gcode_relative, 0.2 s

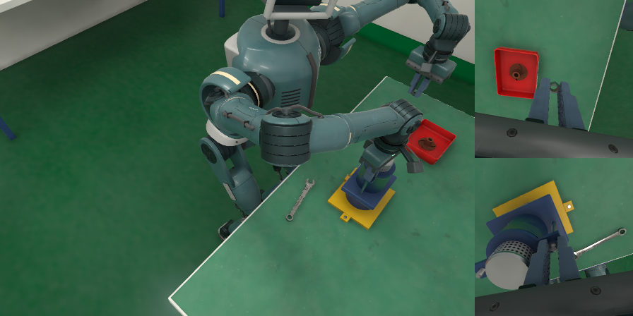R 406 -64 189, 1 0 -100, -16 -99 0, 12. L 359 257 234, 0 0 -100, -99 14 0, 12. Base. Camera 488 -670 912, -41 45 -79, 74 68 0

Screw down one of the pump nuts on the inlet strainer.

T1 G91 G1 X-0.3 Y0.4 Z0.4 A0.1 B0.1 C-24.9 S0.1
T2 G91 G1 X0.0 Y0.0 Z0.0 A0.0 B0.0 C0.0 S0.3
